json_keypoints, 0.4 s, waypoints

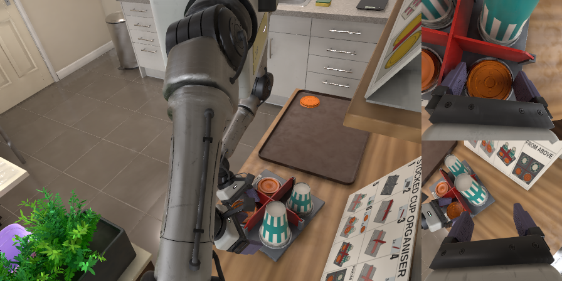R 88 -251 209, 59 38 -71, 54 -84 0, 78. L 43 -60 43, 60 -30 -74, -45 -89 0, 91. Base. Camera 190 -671 896, -27 71 -65, 96 26 -11
{"right": {"points": [17.1, -297.2, 294.3, 61.5, -210.0, 209.4, 114.7, -292.4, 209.2]}, "left": {"points": [-29.1, -23.5, 131.5, 17.9, -109.3, 42.6, 68.0, -10.4, 42.8]}, "base": [0.0, 0.0, 0.000]}

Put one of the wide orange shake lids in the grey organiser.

{"right": {"points": [17.6, -297.6, 295.0, 62.0, -210.3, 210.1, 115.2, -292.8, 209.9]}, "left": {"points": [-28.8, -23.8, 127.8, 17.5, -110.8, 38.7, 68.5, -8.9, 38.6]}, "base": [0.0, 0.1, 0.000]}
